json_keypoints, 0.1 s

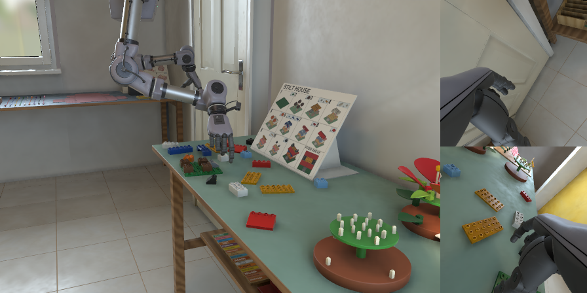R 293 -458 64, 1 0 -100, 5 -100 0, 51, tips 15 -1 125, 24 88 124, 5 43 75, -11 40 66, -27 38 59. L 218 358 152, -47 26 -85, -88 -3 48, 96, tips 15 12 123, 26 -105 124, 5 -106 125, -16 -106 122, -39 -101 104. Base. Camera 107 -1673 428, 13 96 -26, 99 -14 0
{"right": {"points": [292.0, -458.6, 183.8, 291.0, -422.3, 64.0, 294.3, -493.7, 63.6], "thumb": [15.1, -0.9, 124.6], "index": [24.3, 87.9, 124.0], "middle": [5.0, 43.1, 74.6], "ring": [-11.3, 40.3, 66.0], "little": [-27.1, 37.7, 59.1]}, "left": {"points": [273.6, 327.2, 253.2, 166.7, 356.6, 179.1, 268.7, 359.6, 124.0], "thumb": [15.0, 12.0, 123.1], "index": [25.9, -105.4, 124.4], "middle": [5.0, -106.2, 125.3], "ring": [-16.1, -106.3, 121.7], "little": [-39.4, -100.6, 104.0]}, "base": [0.0, 0.0, 0.000]}

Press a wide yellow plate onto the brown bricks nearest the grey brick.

{"right": {"points": [324.9, -494.2, 187.7, 328.4, -464.3, 67.7, 322.6, -524.0, 67.7], "thumb": [15.1, 9.8, 115.0], "index": [24.3, 83.5, 117.2], "middle": [5.0, 43.0, 74.5], "ring": [-11.4, 40.3, 66.1], "little": [-27.2, 38.0, 58.6]}, "left": {"points": [273.9, 327.2, 253.2, 167.0, 356.5, 179.2, 268.9, 359.4, 124.0], "little": [-39.7, -102.0, 103.2]}}
